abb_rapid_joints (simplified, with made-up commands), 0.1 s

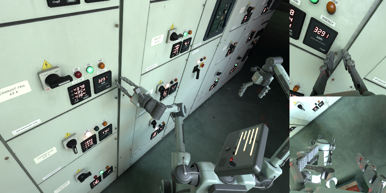R joints 165 17 -146 59 -25 115 -160, 467 -215 1165, 0 0 -100, 0 -100 0, 116. L joints 109 -2 32 117 132 97 -13, 364 558 1266, 71 71 0, 52 -53 67, 26. Torso joints 169. Camera -320 511 1805, 74 -8 -67, -1 -99 12
T_ROB_R: MoveAbsJ [165.0,17.1,-146.3,59.0,-24.9,115.2,-160.4], v10, fine, tool0;
T_ROB_R: g_MoveTo 116.0;
T_ROB_L: MoveAbsJ [109.4,-1.6,32.1,117.0,132.0,97.3,-13.0], v10, fine, tool0;
T_ROB_L: g_MoveTo 25.6;
Set_torso [168.8];

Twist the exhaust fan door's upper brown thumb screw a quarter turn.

T_ROB_R: MoveAbsJ [165.0,17.2,-146.3,59.0,-24.9,115.2,-160.5], v10, fine, tool0;
T_ROB_L: MoveAbsJ [114.9,-2.3,29.4,111.6,127.7,97.6,-7.8], v300, fine, tool0;
